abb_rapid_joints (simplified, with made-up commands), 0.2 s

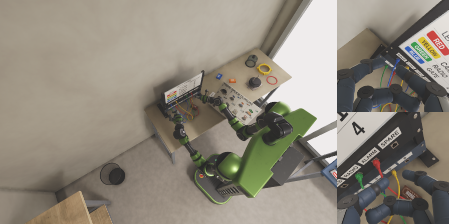R joints 8 2 105 46 -44 96, 666 -250 1035, 72 -13 -68, -52 -75 -41, 0, tips 0 -14 145, 12 23 146, -12 -22 98. L joints -3 5 114 -123 52 -87, 661 94 1151, 81 -21 -55, 14 -83 53, 0, tips 0 13 146, 12 -21 146, -12 22 97. Torso joints 728. Base. Camera 146 537 2552, 35 -27 -89, -68 -73 -5
T_ROB_R: MoveAbsJ [7.8,2.0,104.9,45.6,-44.2,95.7], v10, fine, tool0;
T_ROB_R: g_MoveTo 0.0;
T_ROB_R: Set_thumb [0.0,-14.3,145.2];
T_ROB_R: Set_index [11.5,23.3,146.4];
T_ROB_R: Set_middle [-11.5,-21.7,97.6];
T_ROB_L: MoveAbsJ [-2.9,5.2,114.4,-123.3,52.2,-87.1], v10, fine, tool0;
T_ROB_L: g_MoveTo 0.0;
T_ROB_L: Set_thumb [0.0,12.8,145.7];
T_ROB_L: Set_index [11.5,-21.3,146.4];
T_ROB_L: Set_middle [-11.5,21.6,97.2];
Set_torso [728.1];
Set_base [0.0,0.0,0.0];

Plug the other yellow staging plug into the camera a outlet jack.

T_ROB_R: MoveAbsJ [5.2,6.3,100.4,41.5,-42.0,100.8], v150, fine, tool0;
T_ROB_R: g_MoveTo 0.2;
T_ROB_R: Set_thumb [0.0,-14.3,145.1];
T_ROB_R: Set_index [11.5,23.1,145.6];
T_ROB_R: Set_middle [-11.5,-22.0,96.8];
T_ROB_L: MoveAbsJ [-2.9,5.1,114.5,-123.3,52.2,-87.1], v10, fine, tool0;
T_ROB_L: Set_thumb [0.0,12.7,145.6];
T_ROB_L: Set_index [11.5,-21.8,146.2];
T_ROB_L: Set_middle [-11.5,21.6,97.0];
